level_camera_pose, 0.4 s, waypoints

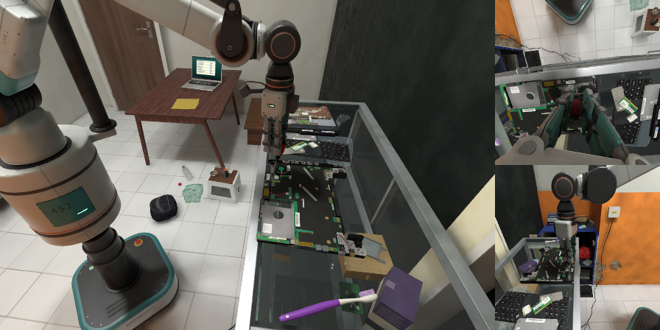R 73 358 538, 0 100 0, 45 0 89, 20. Camera 1462, 0 63 78, 100 0 0
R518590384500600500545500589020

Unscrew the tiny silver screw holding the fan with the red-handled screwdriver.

R518590384500600500460500591000
